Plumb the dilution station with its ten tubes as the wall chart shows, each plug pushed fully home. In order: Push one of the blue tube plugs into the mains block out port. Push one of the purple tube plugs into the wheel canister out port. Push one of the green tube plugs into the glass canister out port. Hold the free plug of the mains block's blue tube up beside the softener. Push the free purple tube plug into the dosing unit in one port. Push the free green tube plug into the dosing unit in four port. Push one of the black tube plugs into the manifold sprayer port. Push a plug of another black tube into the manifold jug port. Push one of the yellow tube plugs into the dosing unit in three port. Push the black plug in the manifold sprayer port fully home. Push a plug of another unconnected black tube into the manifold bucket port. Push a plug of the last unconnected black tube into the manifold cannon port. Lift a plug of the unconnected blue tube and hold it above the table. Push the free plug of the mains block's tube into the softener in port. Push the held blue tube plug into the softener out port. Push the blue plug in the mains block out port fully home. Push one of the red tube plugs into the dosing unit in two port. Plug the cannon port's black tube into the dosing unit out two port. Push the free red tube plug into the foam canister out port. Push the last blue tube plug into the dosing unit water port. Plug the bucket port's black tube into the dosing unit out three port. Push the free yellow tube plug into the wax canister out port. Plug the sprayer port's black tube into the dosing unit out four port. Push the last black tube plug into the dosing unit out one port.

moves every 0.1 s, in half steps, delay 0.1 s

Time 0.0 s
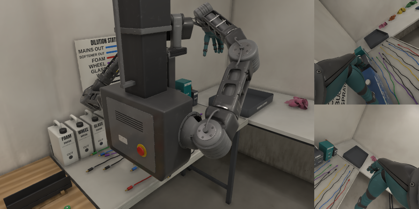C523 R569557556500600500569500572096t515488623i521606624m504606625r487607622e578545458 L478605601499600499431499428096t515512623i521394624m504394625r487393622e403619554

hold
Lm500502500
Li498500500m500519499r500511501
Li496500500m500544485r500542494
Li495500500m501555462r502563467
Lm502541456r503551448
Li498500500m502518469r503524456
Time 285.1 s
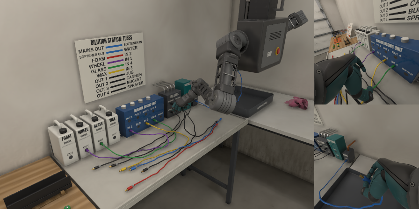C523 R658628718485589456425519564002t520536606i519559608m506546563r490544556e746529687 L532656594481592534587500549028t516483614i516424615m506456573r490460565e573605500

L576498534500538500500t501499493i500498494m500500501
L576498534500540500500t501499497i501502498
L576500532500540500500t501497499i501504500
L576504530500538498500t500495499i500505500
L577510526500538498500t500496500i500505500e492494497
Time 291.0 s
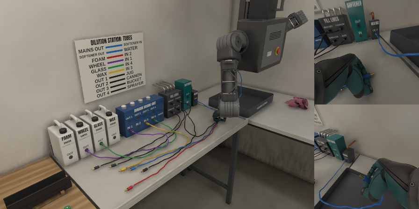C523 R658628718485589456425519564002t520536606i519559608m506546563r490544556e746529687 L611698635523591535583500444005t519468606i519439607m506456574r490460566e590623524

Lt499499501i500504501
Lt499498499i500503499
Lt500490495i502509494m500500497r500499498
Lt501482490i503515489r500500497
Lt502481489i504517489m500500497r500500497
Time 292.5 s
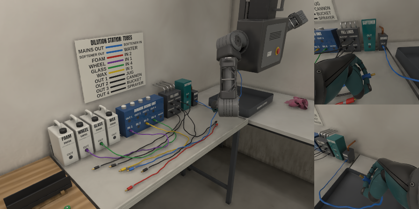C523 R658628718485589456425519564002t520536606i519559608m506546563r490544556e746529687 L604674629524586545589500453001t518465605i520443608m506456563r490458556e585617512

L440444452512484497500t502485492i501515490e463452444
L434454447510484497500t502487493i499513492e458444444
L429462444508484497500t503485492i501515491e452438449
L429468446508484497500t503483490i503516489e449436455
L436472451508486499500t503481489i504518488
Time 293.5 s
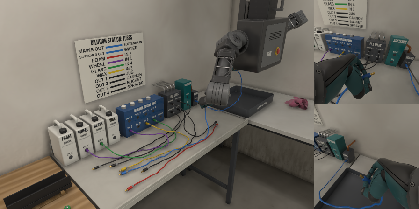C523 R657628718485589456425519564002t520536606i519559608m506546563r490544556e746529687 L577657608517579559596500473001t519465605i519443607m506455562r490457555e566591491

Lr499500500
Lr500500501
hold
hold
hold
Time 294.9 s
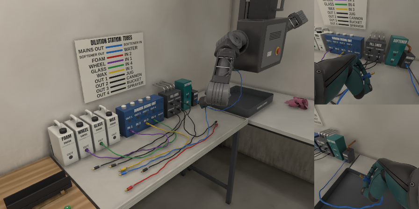C523 R658628718485589456425519564002t520536606i519559608m506546563r490544556e746529687 L577657609517579559596500473002t519466606i518443607m506455562r490456555e566592491

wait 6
Re509514493
Re515524488
Re515524488
Re511522491
Re513524489
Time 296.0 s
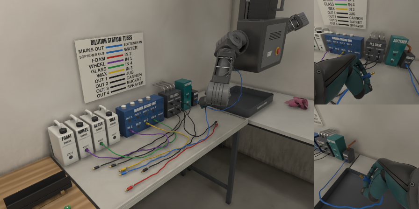C523 R658628718485589456425519564002t520536606i519559608m506546563r490544556e748533685 L577657609517579559596500473002t519466606i518443607m506455562r490456555e566592491

Re509524491
Re511524489
Re511524489
Re511522489
Re507524491
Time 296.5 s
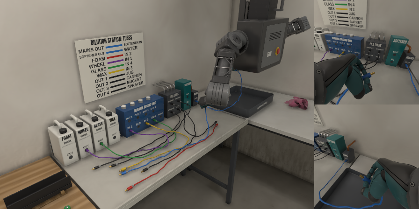C523 R658628718485589456425519564002t520536606i519559608m506546563r490544556e751539682 L577657609517579559596500473002t519466606i518443607m506455562r490456555e566592491

R500502502e507526491
R497514508502506504500e502522498
R490528517503510508500e495514511
R481548526504516514500
R472564533504524518500
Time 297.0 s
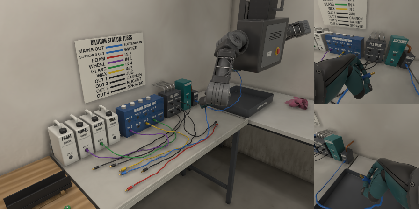C523 R657631720481589457427517567002t520536606i519559608m506546563r490544556e752545681 L577657609517579559596500473002t519466606i518443607m506455562r490456555e566591491

R473560527506524515500t500510496i502488493
R476544515505518509500t500513494i502486491
R479534506505514508500t500515492i503485490
R481532506505514506500t500512494i501488492r500500499
R482528502503512506500t501508496i499490494m500500499
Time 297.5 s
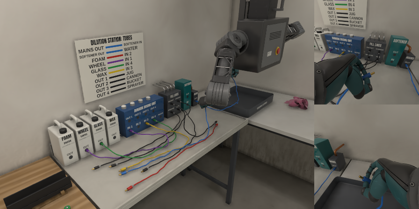C523 R649644726464587465439506579001t519536606i522559607m506546563r490544556e746548691 L577657609517579559596500473002t519466606i518443607m506455562r490456555e566591491

R481520496500510504500i501491495 Lt500492497i502509495
R483514494500508502500
R485512494502508502500e496518502
R485514494502508502500
R483514494502508502500
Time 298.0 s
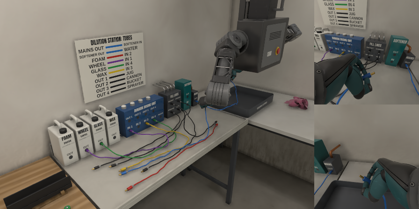C523 R644650726459586470445503584002t520536606i519559607m506546562r490543555e743552694 L577657609517579559596500473002t519466606i519443607m506455562r490456555e566592491

R481512494502508502500e489512511
R481514490502508500500e484504516
R476518481502510500500e471498531
R465516474502512500500
R462518468502514500500
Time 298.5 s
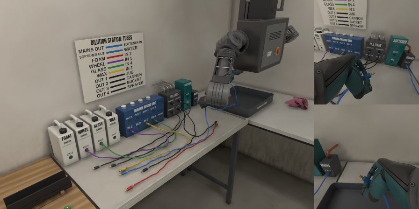C523 R639654723456586474452502588002t520536606i518559607m506546562r490543555e739555698 L577657609517579559596500473002t519466606i519443607m506455562r490456555e566592491

R453518459502516498500e437504549
R439524440502520496500e416522558
R425528424501524494500e396546558
R420526418503524494500t501510495i502490495m500499501r500500501e391562548
R422528418503524494500e393582530
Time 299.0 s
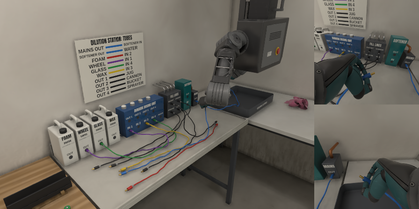C523 R624660710455588483467501594002t520536606i518559607m506546562r490543555e720558712 L577657609517579559596500473002t519466606i519443607m506455562r490456555e566592491

R423528420503526494500i502491495e397598512 L500500500
R423528420501526494500t500509496i501491495
R425528422503526494500t500510495i501490494
R425526428503526494500t500509496i501491495e375580476
R430528435501528494500e386570467
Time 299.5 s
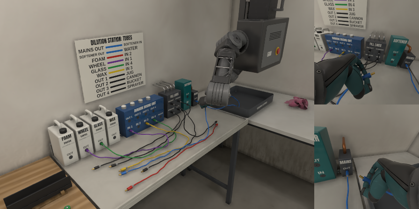C523 R604667689458590495489501599001t520536606i518559607m506545563r490544556e691582715 L577657609517579559596500473002t519466606i519443607m506455562r490456555e566592492

R436526449500530496500t501510495i502490495e408568454
R443526462498532498500t501509496i502491496e437572445
R451526473498534498500e455568441
R454526485496538500500t501510495i502490494e467566435
R454524489496538500500t500509496i501491495e474564428
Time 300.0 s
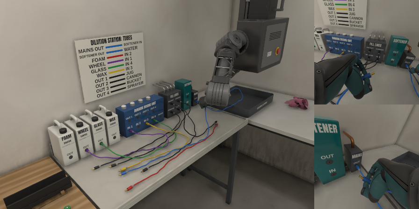C523 R588675677461592505518502598001t520536606i519559608m506545563r490544556e669601702 L577657609517579559596500473002t519466606i519443607m506455562r490456555e566592492

R459524491496538500500t501512494i502489493e472556429
R459526491496538502500t501514493i503488493e462542432
R457526493496538502500t501516491i503486491
R455524493496538502500t501517490i501483489
R455524491496538502500t502519488i499482487
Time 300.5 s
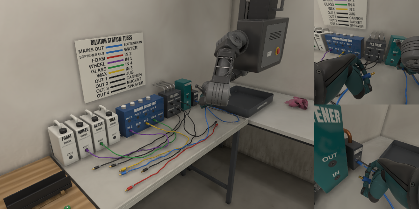C523 R576681675464592515551507586000t520536606i524558607m506545563r490544556e659614684 L577657609517579559596500473002t519466606i519443607m506455562r490456555e566592492

R457524493496536500500t502520488
R458522499496530500500i504482488
R461520508498522500500
R468516518
R478512519500504502500
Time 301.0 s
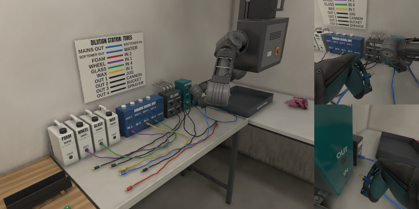C523 R565688675468592522574510567000t521537605i518559607m506545563r490544556e644615670 L577657609517579559596500473002t519466606i519443607m506455562r490456555e566592492

Rt501518489i504483489
R498500502t501514493i503486493m500501499r500500499
Rt500509495i502490495
Rt500508496i502492496
Ri502491495
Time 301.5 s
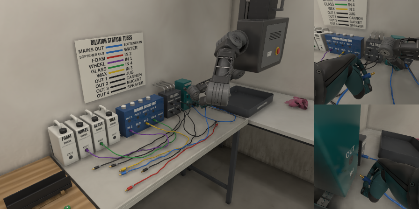C523 R562689677468592522575510565001t521536606i518559607m506545562r490544555e641614668 L577657609517579559596500473002t519466606i519443607m506455562r490456555e566592492

hold
hold
hold
hold
hold
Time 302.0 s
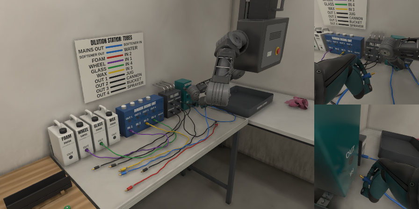C523 R562689677468592522575510565002t520536606i519559608m506546562r490543555e641614669 L577657609517579559596500473002t519466606i519443607m506455562r490456555e566592491

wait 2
R498502500500496500500
R494504503500492500500
R494504503500488502500
R494502503500488502500
R494502503500488502500
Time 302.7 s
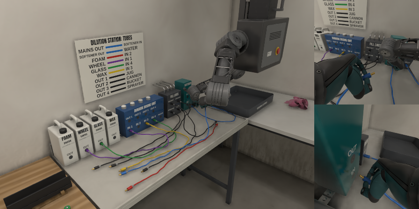C523 R561690678466592521571511569002t520536606i519559608m506546562r490543555e641614669 L577657609517579559596500473002t519466606i519443607m506455562r490456555e566592491

R494502503500490502500
R494504503500490502500
R494502503500490502500
hold
hold
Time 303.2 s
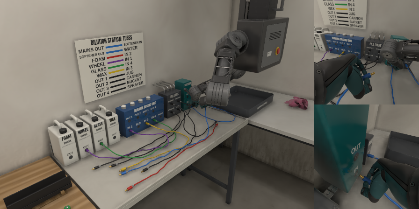C523 R560690678464591518565511575002t520536606i519559608m506546562r490543555e643614671 L577657609517579559596500473002t519466606i519443607m506455562r490456555e566592491

hold
hold
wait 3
R495500507e493494507
R491500513e489492507
R488498515
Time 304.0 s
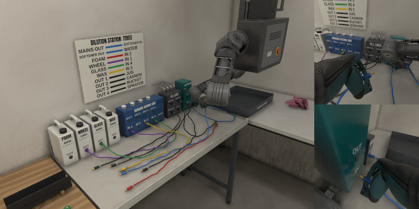C523 R559690679463591517564511576002t520536606i519559608m506546562r490543555e643614672 L577657609517579559596500473002t519466606i519443607m506455562r490456555e566592492

R489500511
hold
R494498503t500511495m500499501r500500501
Rt501513493i502488493
Rt501515492i502487492
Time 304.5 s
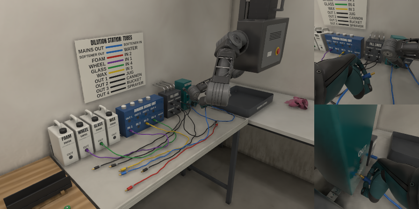C523 R558690681463591517564512576001t520536606i519559608m506545562r490543555e641612672 L577657609517579559596500473002t519466606i519443607m506455562r490456555e566592491

Rt501516491i503485491
Rt502518489i503483489
Rt503520488i502481487
hold
Lt501491496i501508496
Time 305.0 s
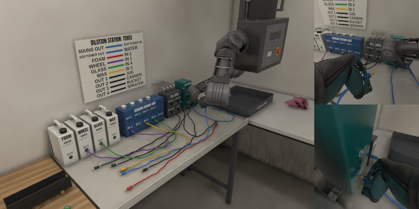C523 R557690681463591517564512576000t519537605i519559607m506545563r490544556e641612672 L577657609517579559596500473002t519466606i519443607m506455562r490456555e566592491

R501494506i504482488
R501488506
R497484510
R489488513
R484490516
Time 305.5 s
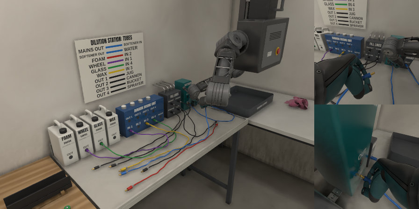C523 R558689681463591517564512576000t519537605i518559607m506545563r490544556e641612673 L577657609517579559596500473002t519466606i518443607m506455562r490456555e566592491

R480490518
R476488523
R478490523
R487496513t501515491i503486491
R491498509t500513492i502488494m500500501
